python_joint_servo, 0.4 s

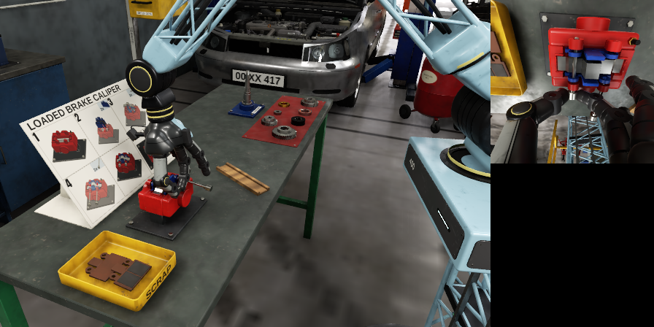R joints -4 42 -12 97 12 50 91, 714 -48 115, -15 4 -99, -26 -96 0, 9, tips 0 -17 175, 30 95 176, 0 15 178, -30 95 176. Torso joints 573. Base. Camera 468 720 620, 9 -87 -48, -99 -11 2
arm.servo_j([-0.070, 0.737, -0.214, 1.701, 0.215, 0.881, 1.587])
arm.gripper.move(0.009)
arm.move_thumb(0.000, -0.017, 0.175)
arm.move_index(0.030, 0.095, 0.176)
arm.move_middle(0.000, 0.015, 0.178)
arm.move_ring(-0.030, 0.095, 0.176)
torso.move(0.573)
base.move(0.000, 0.000, 0.000)

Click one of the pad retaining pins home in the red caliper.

arm.servo_j([-0.072, 0.733, -0.215, 1.705, 0.216, 0.872, 1.589])
arm.gripper.move(0.000)
arm.move_thumb(0.000, 0.004, 0.166)
arm.move_middle(0.000, -0.017, 0.160)
